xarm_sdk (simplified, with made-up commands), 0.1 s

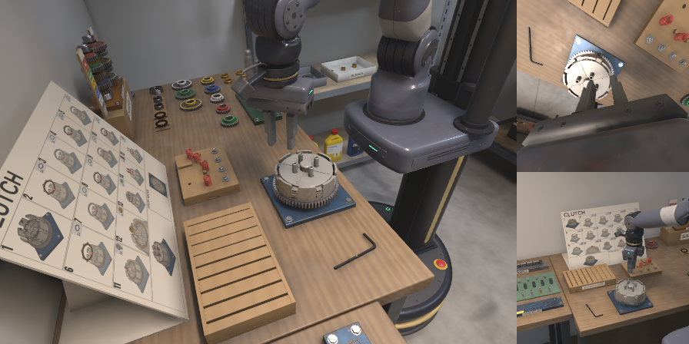R 461 166 1021, 0 1 -100, 71 -71 -1, 29. Base. Camera 635 631 1344, -20 -75 -63, -95 31 -8
arm.set_servo_cartesian([460.9, 165.7, 1020.7, -179.7, -0.2, 45.1])
arm.set_gripper_position(224)
base.move(0.0, 0.0, 0.0)

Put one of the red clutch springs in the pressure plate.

arm.set_servo_cartesian([508.0, 145.0, 1000.8, -179.8, -0.1, 45.2])
base.move(0.0, -0.1, 0.0)
